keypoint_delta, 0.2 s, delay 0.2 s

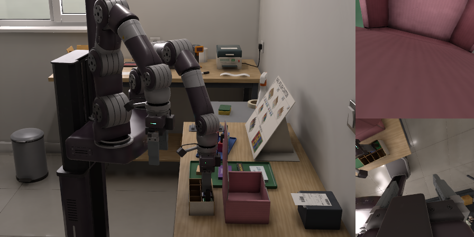R -57 531 1172, 0 100 0, -21 0 -98, 94. L 93 742 1364, -1 100 -2, -1 -2 -100, 30. Base. Camera 821, 0 34 94, 100 1 0

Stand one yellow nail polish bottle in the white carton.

R500500500500500500500500500 L499473504
